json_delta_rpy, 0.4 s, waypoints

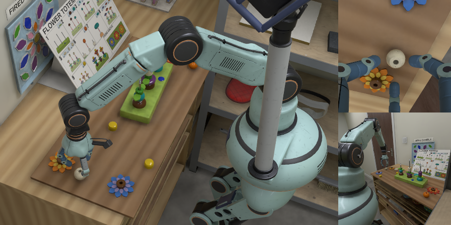R 412 432 79, -1 -1 -100, 10 99 -1, 51, tips 0 -33 147, 29 17 147, -29 16 147. Base. Camera -184 1170 1378, 26 -62 -74, -88 -47 8

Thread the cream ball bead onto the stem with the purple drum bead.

{"arm": {"position": {"x": 0.6, "y": 1.4, "z": -48.8}, "rotation": {"roll": 0.4, "pitch": -0.2, "yaw": 0.0}, "index": {"index_x": 0.7, "index_y": 0.6, "index_z": -0.1}, "middle": {"middle_x": -0.6, "middle_y": 0.4, "middle_z": 0.0}}}
